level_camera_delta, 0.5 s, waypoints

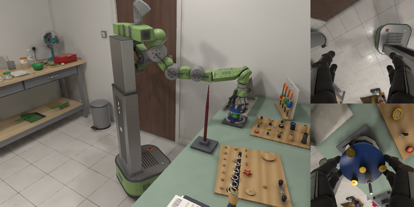R 561 709 1462, -7 100 -3, 40 0 -92, 98, tips 18 -56 147, 18 57 147, -18 57 147, -18 -56 147. L -348 696 2166, 0 100 0, 48 0 -88, 126, tips 18 74 147, 18 -74 147, -18 -74 147, -18 74 147. Base. Camera 820, -1 41 91, 100 3 0

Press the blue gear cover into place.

R502498502500497500482t500515502i500471500m500470499r500530499 L500500500 B500500500
